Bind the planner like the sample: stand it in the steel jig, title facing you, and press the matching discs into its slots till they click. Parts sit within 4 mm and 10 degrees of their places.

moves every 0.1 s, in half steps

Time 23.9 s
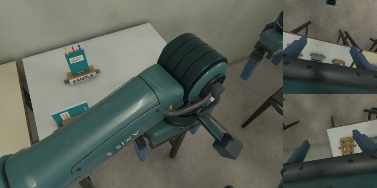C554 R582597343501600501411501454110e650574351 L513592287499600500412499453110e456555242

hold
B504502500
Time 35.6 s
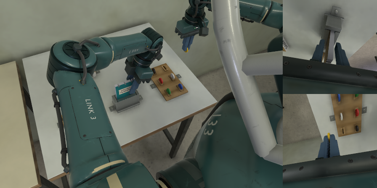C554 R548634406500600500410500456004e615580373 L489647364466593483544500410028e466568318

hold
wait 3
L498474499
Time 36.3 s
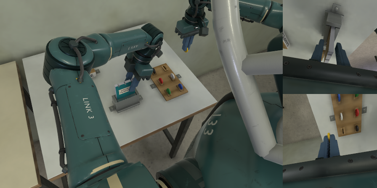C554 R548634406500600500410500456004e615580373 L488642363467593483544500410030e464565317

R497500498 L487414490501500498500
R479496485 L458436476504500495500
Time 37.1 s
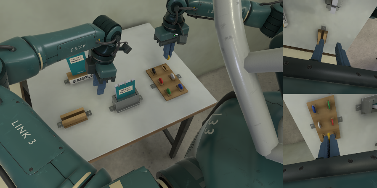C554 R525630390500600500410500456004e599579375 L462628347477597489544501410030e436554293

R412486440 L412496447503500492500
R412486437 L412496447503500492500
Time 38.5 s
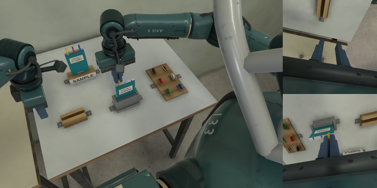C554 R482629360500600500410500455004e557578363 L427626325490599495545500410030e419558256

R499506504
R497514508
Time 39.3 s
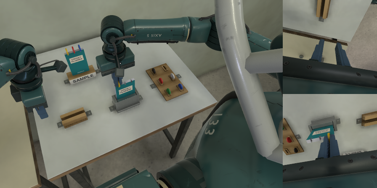C554 R481634361500600500411500455004e556580363 L427626325490599495545500410030e419558256

R500520500
hold
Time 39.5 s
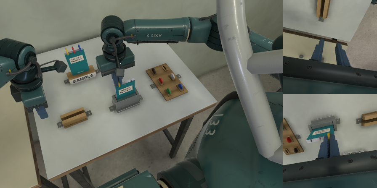C554 R481634361500600500411500455004e556580362 L427626325490599495545500410030e419558256

R502510501
R502502501
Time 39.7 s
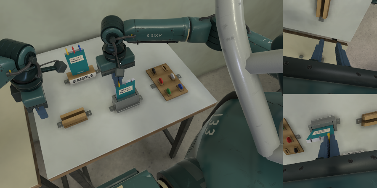C554 R481634361500600500411500455004e556580363 L427626325490599495545500410030e419558256

R502494501
R500488500
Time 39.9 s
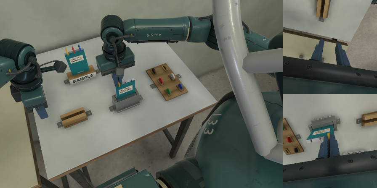C554 R481634361500600500411500455004e556580363 L427626325490599495545500410030e419558256

R500488500
hold
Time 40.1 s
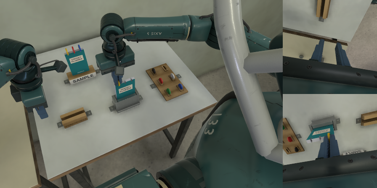C554 R481633361500600500411500455004e556579363 L427626325490599495545500410030e419558256

hold
hold
R500506500
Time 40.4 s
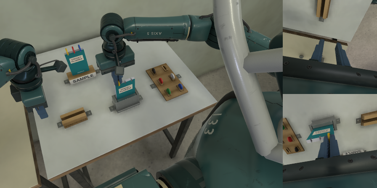C554 R481633361500600500411500455004e556579363 L427626325490599495545500410030e419558256

R500512500500500500512
R500510500
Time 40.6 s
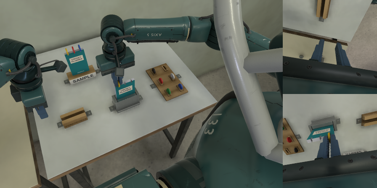C554 R481634361500600500411500455011e556580363 L427626325490599495545500410030e419558256

hold
hold
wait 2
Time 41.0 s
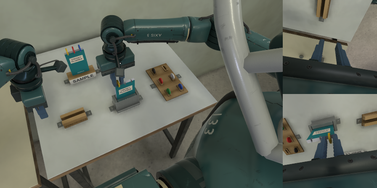C554 R481634361500600500411500455016e556580363 L427626325490599495545500410030e419558256

R502474501
R508450506
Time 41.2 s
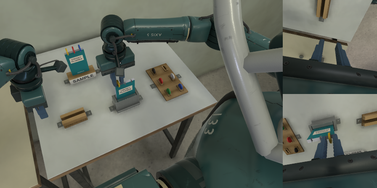C554 R481634361500600500411500455016e556579363 L427626325490599495545500410030e419558256

R539456524
R569482544e568500536
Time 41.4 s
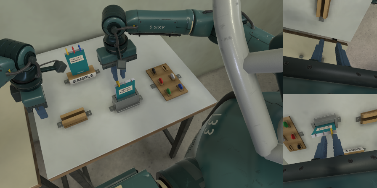C554 R485627363500600500411500455016e560576365 L427626325490599495545500410030e419558256

R586510556e583516536
R586532556
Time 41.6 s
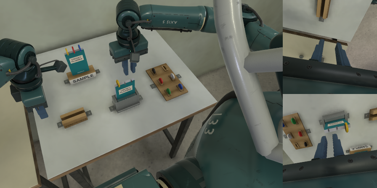C554 R491627368500600500410500455016e569578369 L427626325490599495545500410030e419558256

R579550551
R576560549
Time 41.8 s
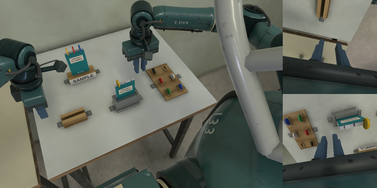C554 R503633375500600500411500455016e578581372 L427626325490599495545500410030e419558256

R573564549
R571566548500502500500
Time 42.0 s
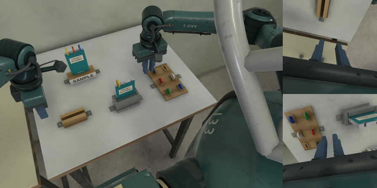C554 R511640380500600500411500455016e585584373 L427626325490599495545500410030e419558256

R567568544
R560566540
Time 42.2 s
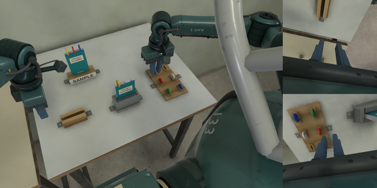C554 R518647385500600499410500456016e592587373 L427626325490599495545500410030e419558256

R546558529
R529544519
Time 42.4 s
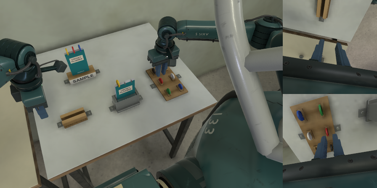C554 R523653388500600499410500456016e596589373 L427626325490599495545500410030e419558256

R512524507
R503508502
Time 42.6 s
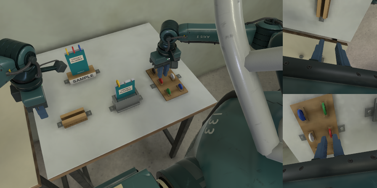C554 R525656389500600499410500456016e597590373 L427626325490599495545500410030e419558256

hold
hold
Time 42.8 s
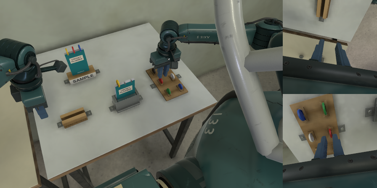C554 R525657389500600499410500456016e597590372 L427626325490599495545500410030e419558256

R497516500
R496532499
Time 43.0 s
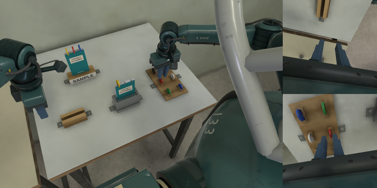C554 R525659389500600500410500456016e597591372 L427626325490599495545500410030e419558256

R497536498
R498530499502500501500
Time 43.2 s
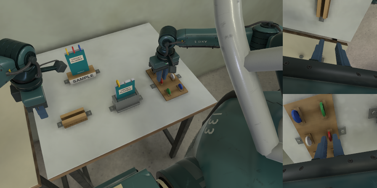C554 R524663389500600500410500456016e596593372 L427626325490599495545500410030e419558256

R500518500
hold
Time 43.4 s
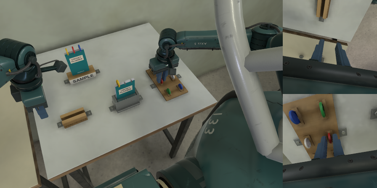C554 R524664389500600500410500456016e596594371 L427626325490599495545500410030e419558256

hold
R500500500500500500484
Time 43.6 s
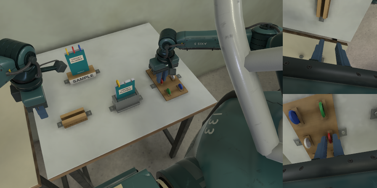C554 R524664389500600500410500456016e596594371 L427626325490599495545500410030e419558256

hold
hold
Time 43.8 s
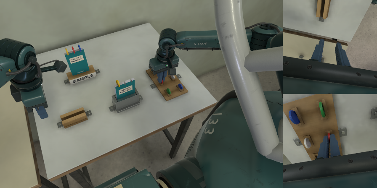C554 R524664389500600500410500456005e596594371 L427626325490599495545500410030e419558256

hold
hold
hold
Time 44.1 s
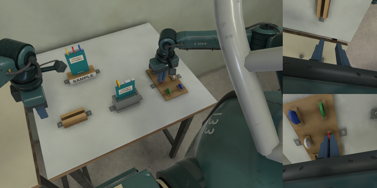C554 R524664389500600500410500456004e596594371 L427626325490599495545500410030e419558256

R500474500
R498446499
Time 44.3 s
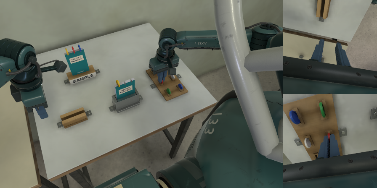C554 R524662389500600500410500456004e596593372 L427626325490599495545500410030e419558256

R487424490
R474416481
